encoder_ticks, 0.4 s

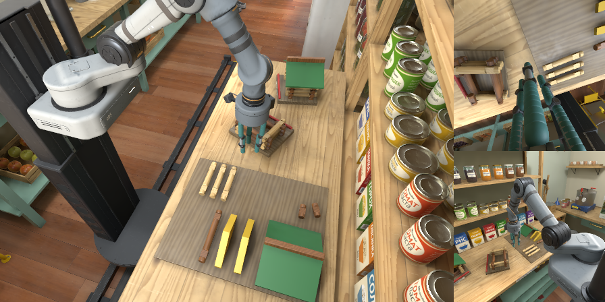R joints -48 49 45 102 -9 38 -32, 549 119 105, 0 1 -100, 35 -94 -1, 38. Torso joints 844. Base. Camera 668 -496 814, -20 61 -76, 95 30 -1
1498,2601,2565,3208,1950,2477,1689,38,844,0,0,2048

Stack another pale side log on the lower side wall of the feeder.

1552,2683,2577,3322,1982,2330,1505,38,844,0,0,2048
